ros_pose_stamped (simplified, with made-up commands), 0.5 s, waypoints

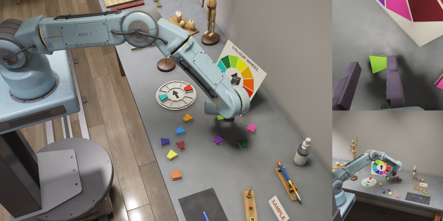R 654 -266 693, 22 50 -84, 91 -41 0, 39. Camera 271 -939 1576, 16 64 -75, 95 -32 -7
pose: {position: {x: 0.6539, y: -0.2656, z: 0.6934}, orientation: {x: -0.805, y: -0.522, z: -0.235, w: 0.155}}
gripper: {position: 0.0388}

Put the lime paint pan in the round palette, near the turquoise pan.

pose: {position: {x: 0.6530, y: -0.2664, z: 0.6726}, orientation: {x: -0.806, y: -0.519, z: -0.240, w: 0.153}}
